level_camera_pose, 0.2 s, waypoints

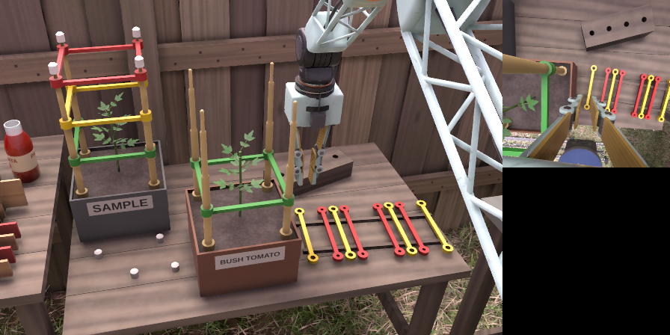R 150 768 1046, 0 100 -2, 99 1 14, 21. Base. Camera 1000, 1 58 81, 100 -1 0
R537692512500600498599501514021 B500500500

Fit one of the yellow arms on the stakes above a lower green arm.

R541726517500600500599500513021
